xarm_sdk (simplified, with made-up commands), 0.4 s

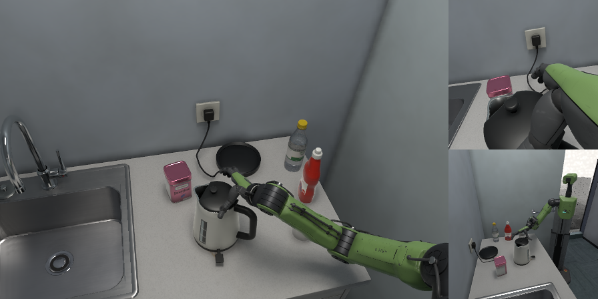R 623 -395 208, 67 13 -73, 21 -98 2, 96, tips 15 -36 107, 21 129 107, 4 131 108, -13 131 105. Camera 460 295 1122, 15 -69 -71, -97 -25 3
arm.set_servo_cartesian([623.4, -395.2, 208.5, 178.4, -43.0, 13.1])
arm.set_gripper_position(850)
arm.move_thumb(15.0, -36.4, 106.6)
arm.move_index(20.6, 129.4, 107.0)
arm.move_middle(3.6, 130.6, 107.9)
arm.move_ring(-12.5, 130.8, 104.9)

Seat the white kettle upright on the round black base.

arm.set_servo_cartesian([622.5, -393.1, 190.0, 178.3, -43.1, 14.1])
arm.move_thumb(15.0, -36.6, 106.4)
arm.move_index(20.9, 128.8, 107.5)
arm.move_middle(3.6, 130.7, 107.8)
arm.move_ring(-12.5, 131.0, 104.8)
